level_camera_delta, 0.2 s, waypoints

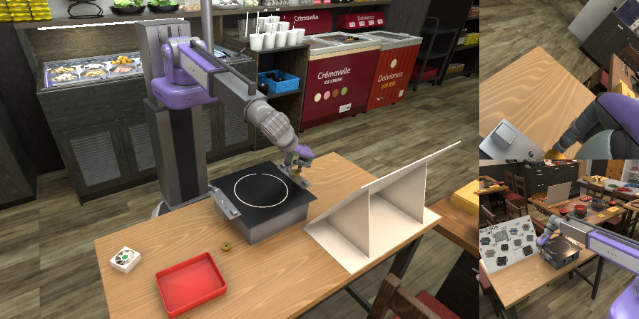R 187 555 792, 0 100 -1, 85 0 52, 4, tips 14 30 122, 15 66 123, 7 33 70, -8 28 64, -17 31 56. Base. Camera 668, 0 54 84, 100 0 0

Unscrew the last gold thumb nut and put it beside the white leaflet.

R500500501501442501496t504517494i503483496m500499500r500500499l500500501
